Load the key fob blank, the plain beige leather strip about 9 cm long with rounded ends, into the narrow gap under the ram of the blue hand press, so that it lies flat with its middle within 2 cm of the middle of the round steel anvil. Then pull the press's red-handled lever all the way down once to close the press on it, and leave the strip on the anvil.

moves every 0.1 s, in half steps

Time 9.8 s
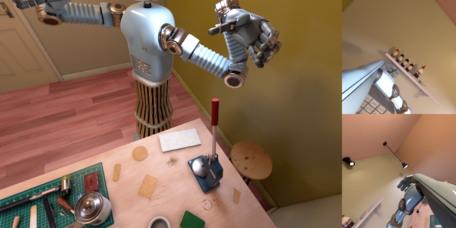C552 R428535372564509424426483435108t516523626i525655627m507655627r489656622l472656603e368578451 L545544340425507434435508575108t516477626i525345627m507345627r489344622l472344603e587612398

hold
Li499500500m500502500
Li497500500m499522502r500512503l500503502
Li494500500m498556492r499548501l502530515
Li493500500m500571471r500578477l507571508
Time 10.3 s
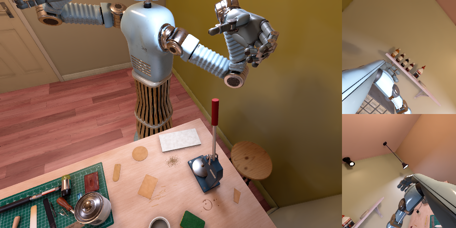C552 R428535372564509424426483435108t516523626i525655627m507655627r489656622l472656603e368578451 L545544340425507434435508575094t516477626i520345627m504389624r488380625l473365615e587612398

Lm502557455r502572450l509585471
Lr502539454l504556448
Li499500500l502520460
Lt500501500m500502495r501501496l500502481
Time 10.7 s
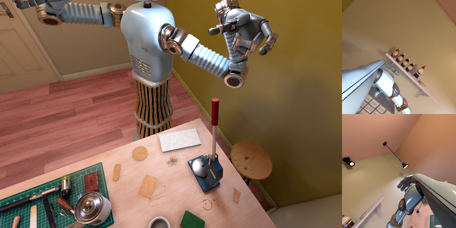C552 R428535372564509424426483435108t516523626i525655627m507655627r489656622l472656603e368578451 L545544340425507434435508575073t516477627i516345627m507430583r490436575l479439569e587612398

Lt500501499m500501498r500501497
Lt500500499l501499496
L498502499501500498500t500499500l501500498
L492506493502502494500r500500498
